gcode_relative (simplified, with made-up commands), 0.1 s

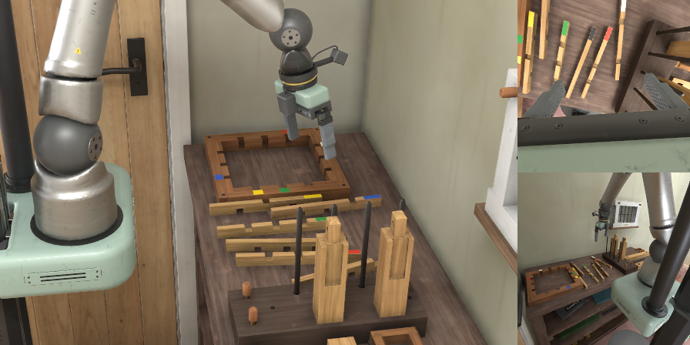R 478 49 274, 19 -5 -98, 38 -92 12, 110. Base. Camera 157 -1336 1041, 14 85 -51, 99 -15 1

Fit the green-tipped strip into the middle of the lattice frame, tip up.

G91 G1 X4.8 Y6.8 Z-13.8 A0.2 B-1.2 C0.2 S110.0
